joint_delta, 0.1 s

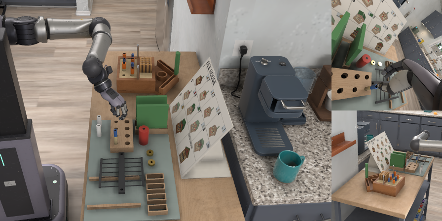R joints 78 80 -78 113 125 -73 -64, -259 -482 990, 0 0 -100, -70 -71 0, 19, tips 12 24 104, 20 55 105, 6 56 106, -8 34 55. Torso joints 799. Base. Camera -1289 -402 1897, 74 -19 -65, -19 -98 6

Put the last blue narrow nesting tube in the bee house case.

R524524541488515581510500t500500500i500500500m500500500r500500500 B500500500
